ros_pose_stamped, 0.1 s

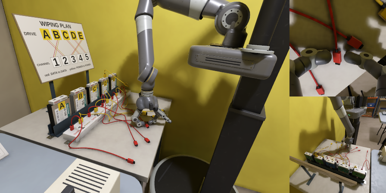R 301 198 13, -4 -5 -100, -57 -82 7, 20, tips 0 -23 158, 30 125 157, 0 21 160, -30 124 157. Base. Camera -53 755 454, 52 -76 -39, -80 -59 8
pose: {position: {x: 0.3011, y: 0.1975, z: 0.0128}, orientation: {x: 0.954, y: -0.297, z: -0.011, w: 0.032}}
gripper: {position: 0.0205}
thumb: {thumb_x: 0.0000, thumb_y: -0.0228, thumb_z: 0.1580}
index: {index_x: 0.0303, index_y: 0.1248, index_z: 0.1567}
middle: {middle_x: 0.0000, middle_y: 0.0210, middle_z: 0.1598}
ring: {ring_x: -0.0303, ring_y: 0.1245, ring_z: 0.1573}
base: {forward: 0.0000, left: 0.0000, turn_left: 0.000}

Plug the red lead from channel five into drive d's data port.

pose: {position: {x: 0.3013, y: 0.1980, z: 0.0081}, orientation: {x: 0.955, y: -0.295, z: -0.007, w: 0.029}}
gripper: {position: 0.0208}
thumb: {thumb_x: 0.0000, thumb_y: -0.0228, thumb_z: 0.1581}
index: {index_x: 0.0303, index_y: 0.1247, index_z: 0.1571}
middle: {middle_x: 0.0000, middle_y: 0.0214, middle_z: 0.1602}
ring: {ring_x: -0.0303, ring_y: 0.1248, ring_z: 0.1572}
